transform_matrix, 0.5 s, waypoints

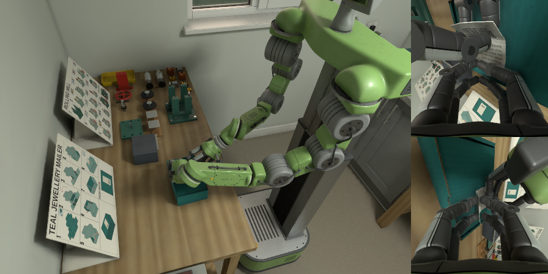R 493 -19 956, 75 4 -66, 66 2 75, 2, tips 18 -10 146, 18 8 147, -18 10 147, -18 -9 147. L 568 -26 941, 16 -66 -73, 8 75 -66, 0, tips 18 2 142, 18 -9 147, -18 -7 146, -18 6 146. Base. Camera 665 683 1893, -21 -66 -72, -96 27 4
right matrix: -0.038 0.661 0.749 0.493 0.999 0.016 0.036 -0.019 0.011 0.750 -0.661 0.956; gripper: 0.002; thumb: 0.018 -0.010 0.146; index: 0.018 0.008 0.147; middle: -0.018 0.010 0.147; ring: -0.018 -0.009 0.147
left matrix: -0.984 0.084 0.159 0.568 -0.043 0.748 -0.662 -0.026 -0.174 -0.658 -0.732 0.941; gripper: 0.000; thumb: 0.018 0.002 0.142; index: 0.018 -0.009 0.147; middle: -0.018 -0.007 0.146; ring: -0.018 0.006 0.146
base: 0.000 0.000 0.000

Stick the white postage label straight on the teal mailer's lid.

right matrix: -0.039 0.648 0.761 0.490 0.999 0.014 0.039 -0.020 0.014 0.762 -0.648 0.957; gripper: 0.033; thumb: 0.019 -0.028 0.146; index: 0.018 0.021 0.147; middle: -0.018 0.021 0.147; ring: -0.018 -0.028 0.146
left matrix: -0.984 0.082 0.157 0.567 -0.043 0.749 -0.661 -0.027 -0.172 -0.657 -0.734 0.934; thumb: 0.018 0.008 0.144; index: 0.018 -0.003 0.145; middle: -0.018 -0.002 0.144; ring: -0.018 0.003 0.143
